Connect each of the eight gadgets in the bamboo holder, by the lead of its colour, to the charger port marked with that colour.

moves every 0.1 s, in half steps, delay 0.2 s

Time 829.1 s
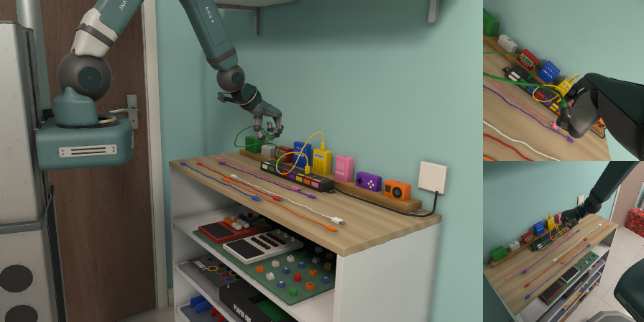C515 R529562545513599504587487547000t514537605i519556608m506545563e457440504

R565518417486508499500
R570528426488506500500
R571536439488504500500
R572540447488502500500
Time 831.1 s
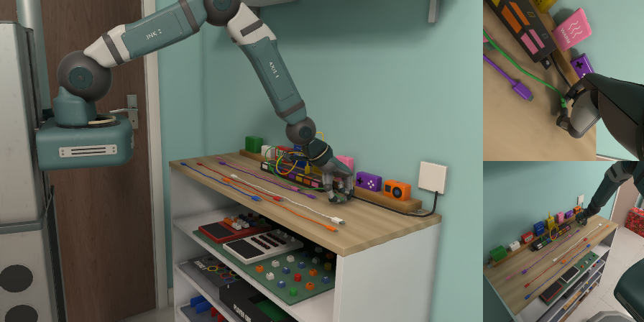C515 R571597509514596475587500549000t514537605i519556608m506545563e491473497

hold
Rt504514493i503486492
Rt500499500i500499500
Rt500498500i500502500
Rt500496499i500504499
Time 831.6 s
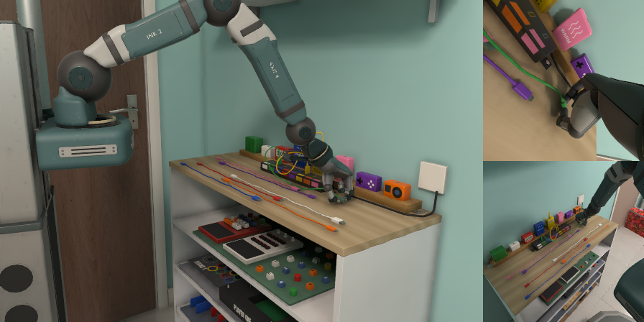C515 R571597509514596475587500549000t513536605i518556609m506545563e491472497

Rt501494500i499507499m500499503
Rt503493501i499506499m500499506
Rt503497502
Rt503500501i500501500m500500506
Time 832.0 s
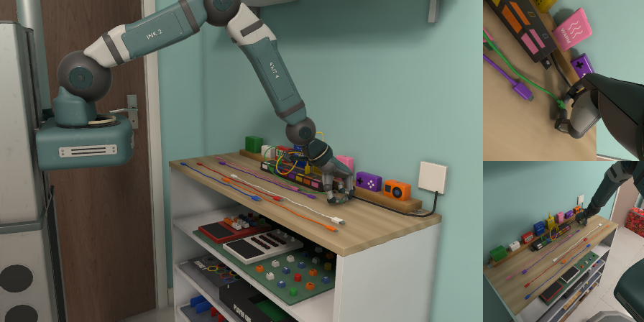C515 R571597509514596475587500549009t514530605i518563608m506544566e491472497

Rt502502500m500500506
Ri500499500
Rm500500502
Rm500500501
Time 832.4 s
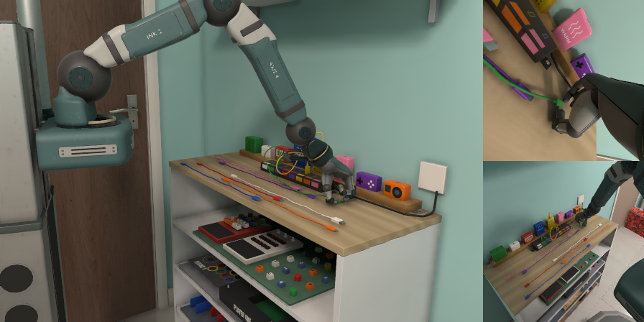C515 R571597509514596475587500549009t517530606i518564608m506544573e491472497

hold
R500494500
R500484500
R500476500
R500472502
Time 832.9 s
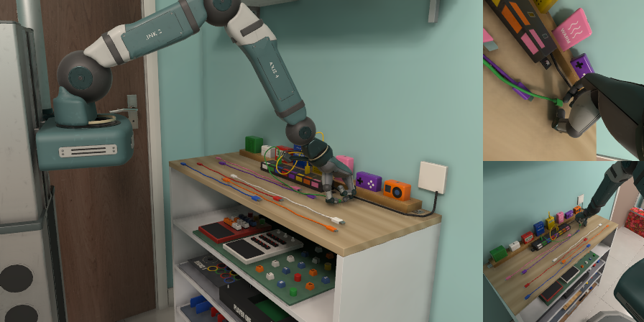C515 R571596509514596475587500549008t518530606i518564608m506544574e490471496

R500464502504504503500
R497452504509512506500
R497458504509512506500
R497478504
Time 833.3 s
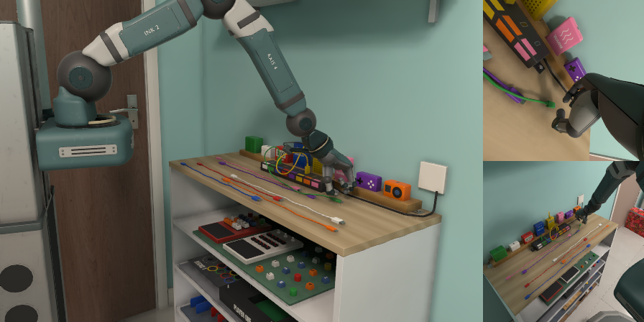C515 R571589509512597477588500547008t518530606i518564608m506544574e487466496

hold
hold
hold
hold
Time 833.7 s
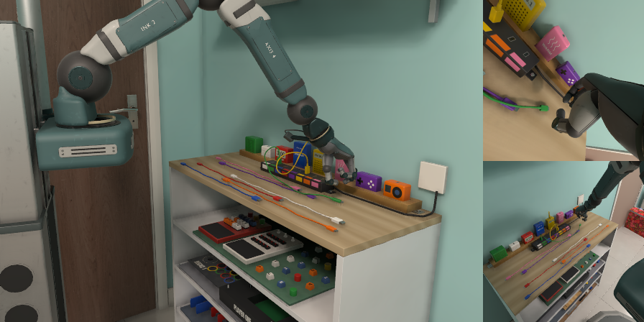C515 R570584510510597480590500543008t518530606i518564608m506544574e486464496

R499518504493490495500t500496500i500504500
R496534509485478491500
R494540511483476491500
R494538511485478491500
R495532507491486494500
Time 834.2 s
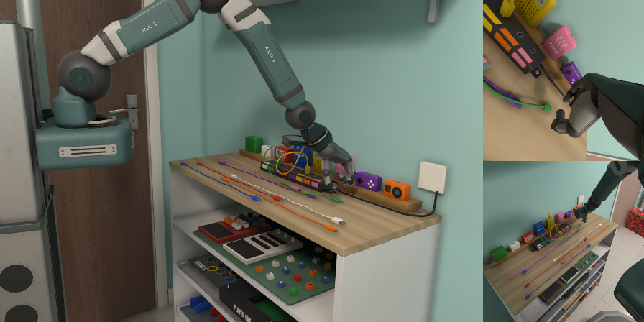C515 R570589511516595474585500552013t518527606i518567608m506544574e488467497

R497522504496494497500
R500516500
R500514500
R500510500
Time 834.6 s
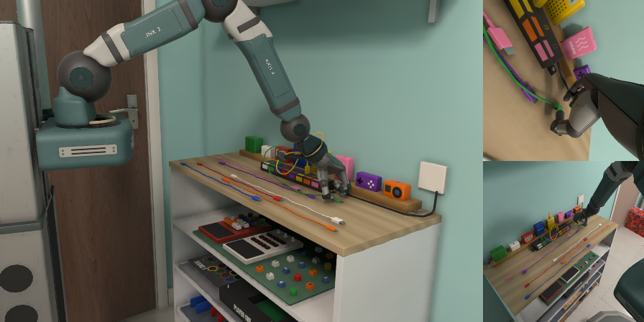C515 R569595512522593470580500559014t518527606i518568608m506544574e490471499

hold
hold
Rt500505500i500495500
hold
Ri500495500
